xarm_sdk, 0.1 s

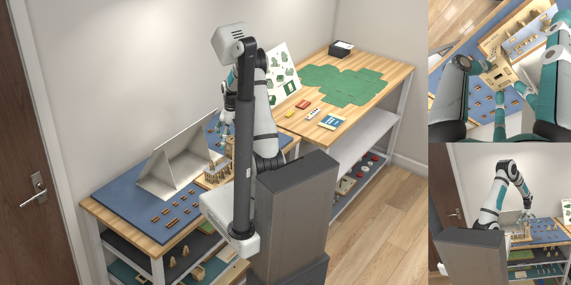R 561 -192 198, -1 0 -100, 95 30 -1, 55, tips 0 -35 146, 105 -34 136, 21 29 147, -20 29 146, -106 -34 135. Base. Camera -946 836 1461, 69 -43 -58, -53 -85 -1
arm.set_servo_cartesian([561.0, -191.6, 197.8, -179.3, -0.4, 107.5])
arm.set_gripper_position(294)
arm.move_thumb(0.0, -34.8, 146.0)
arm.move_index(105.4, -34.1, 135.9)
arm.move_middle(20.9, 29.1, 146.6)
arm.move_ring(-20.4, 29.0, 146.3)
arm.move_little(-105.6, -34.4, 135.2)
base.move(0.0, 0.0, 0.0)

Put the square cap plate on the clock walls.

arm.set_servo_cartesian([560.7, -191.9, 197.9, -179.4, -0.5, 107.5])
arm.set_gripper_position(320)
arm.move_thumb(0.0, -38.7, 147.2)
arm.move_index(113.4, -37.1, 128.9)
arm.move_middle(22.0, 30.0, 147.0)
arm.move_ring(-22.6, 30.3, 146.9)
arm.move_little(-112.6, -36.4, 129.2)
base.move(0.0, -0.1, 0.0)
